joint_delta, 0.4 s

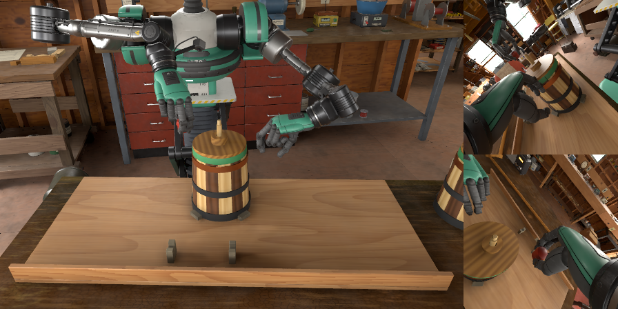R joints 118 40 -101 109 75 -65 57, 519 -50 1055, 1 0 -100, 95 31 0, 16, tips 16 30 124, 25 62 126, 6 61 125, -10 42 56, -22 41 51. L joints 55 42 -33 77 111 -93 -74, 506 183 961, -5 -34 -94, 14 93 -34, 36, tips 15 -22 125, 23 -72 125, 6 -73 125, -10 -40 66, -21 -39 60. Torso joints 254. Base. Camera 1305 -15 1440, -85 9 -52, 11 99 -1

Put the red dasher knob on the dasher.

R518384534489519462568485t503522492i497486495m500490496r500501500l500500500 L501499499498499500499499t499500500i500499500m500500500r500500500l501500500 B500500500
